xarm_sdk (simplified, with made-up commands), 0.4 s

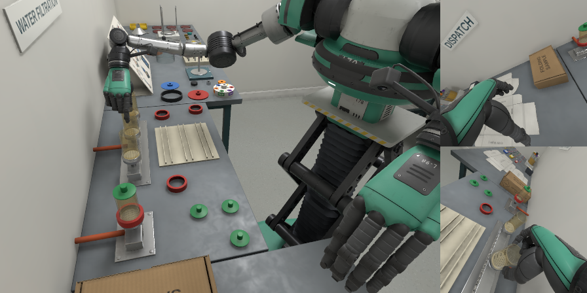R 509 -441 145, 0 -1 -100, 47 88 0, 33, tips 15 14 124, 15 80 125, 6 43 74, -10 40 66, -21 39 59. L 440 270 287, 1 0 -100, -100 0 -1, 96, tips 15 12 123, 21 -106 124, 4 -106 125, -13 -107 122, -28 -104 102. Camera 714 330 585, -48 -64 -60, -82 57 3
right.set_servo_cartesian([509.1, -441.1, 144.8, -179.8, 0.4, 152.2])
right.set_gripper_position(290)
right.move_thumb(15.0, 13.9, 124.1)
right.move_index(15.3, 79.8, 125.4)
right.move_middle(6.3, 43.4, 73.7)
right.move_ring(-9.9, 40.2, 65.8)
right.move_little(-21.3, 39.4, 59.4)
left.set_servo_cartesian([439.7, 269.7, 286.9, -179.5, 0.2, -90.0])
left.set_gripper_position(850)
left.move_thumb(15.1, 12.0, 123.1)
left.move_index(21.1, -105.7, 124.2)
left.move_middle(4.0, -106.3, 125.3)
left.move_ring(-12.5, -106.8, 121.6)
left.move_little(-28.1, -104.4, 102.2)

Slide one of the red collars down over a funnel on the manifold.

right.set_servo_cartesian([496.4, -451.7, 182.2, -179.5, 1.1, 142.4])
right.set_gripper_position(433)
right.move_thumb(15.0, 3.0, 124.1)
right.move_index(15.3, 90.6, 125.4)
right.move_middle(6.3, 43.3, 73.7)
right.move_ring(-10.1, 40.0, 66.3)
right.move_little(-21.0, 39.4, 59.5)
left.set_servo_cartesian([439.6, 269.7, 287.0, -179.5, 0.2, -90.0])
